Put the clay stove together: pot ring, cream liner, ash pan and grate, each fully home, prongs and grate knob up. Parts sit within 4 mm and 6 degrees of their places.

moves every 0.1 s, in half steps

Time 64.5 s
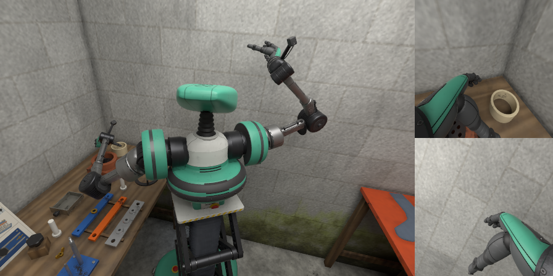C531 R556526489434475571573499568096t515488623i521606624m504606625r487607622l472604602e623596465 L354686532515578561597502475096t515524616i521385618m504384619r487383615l472386595e391661413

L505496597478502506500t500499501i500499500m499500500
L506500585468502509500t500497501i500499500m500501501
L508508570466502510500t500491503i500503501m500503501
L507520552465500512500t500503499i500499500m500499500l500501501
L504532538465500512500
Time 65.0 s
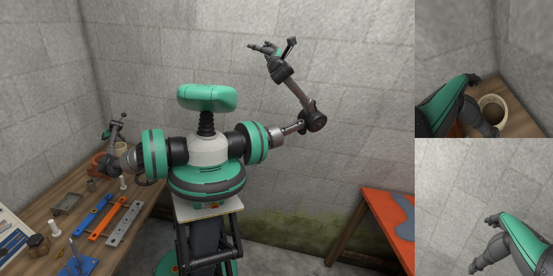C531 R556526490434475571573499568096t515488623i521606624m504606625r487607622l472604602e623596465 L355690552510592538596501472096t515517620i521386619m504385620r487383615l472387595e395658442

L502538522468500510500l500500501
L501536509474502506500
L502524501485500505500l500499500
hold
hold
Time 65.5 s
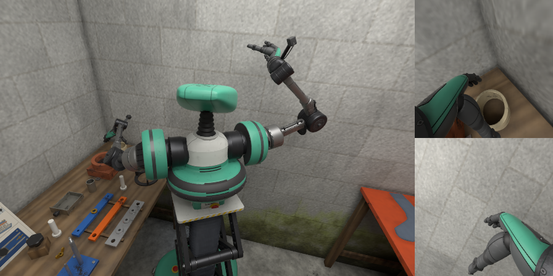C531 R556526490434475571573499568096t515488623i521606624m504606625r487607622l472604602e623597465 L355696553506597523596501472096t515522618i521384618m504384620r487383615l472387596e400655452

hold
hold
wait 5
L500502500
hold
hold
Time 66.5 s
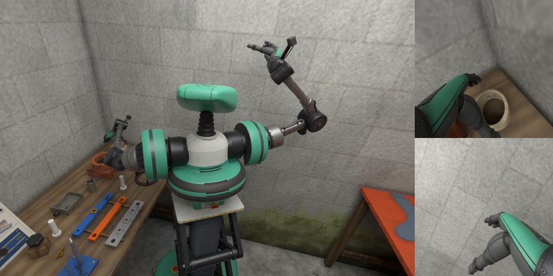C531 R556526490434475571573499568096t515488623i521606624m504606625r487607622l472604602e623597465 L355696553506597523596501472096t515522618i521384618m504384620r487383615l472388596e400655452

hold
L501520498
L503540497499502497500
L503548497
L502536501t500497501i500504502m500503502r500502501l500509506
L502524501t500492505i500509506m500508505r500507505l500513509
